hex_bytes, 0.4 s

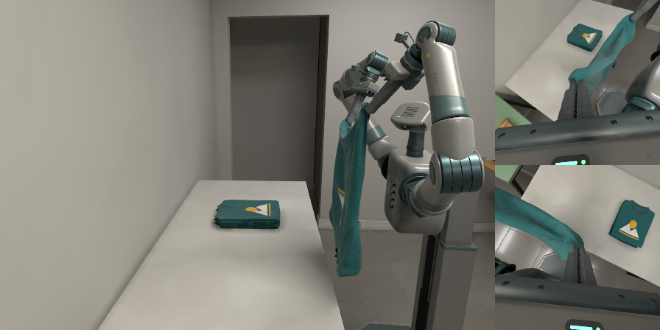R 420 222 1478, -41 91 -10, -24 0 97, 2. L 376 129 1090, -37 74 56, 83 0 56, 4. Base. Camera 819, 0 27 96, 100 1 0

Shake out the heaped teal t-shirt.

800800800800800800FE6800800800800800800FFF800800800
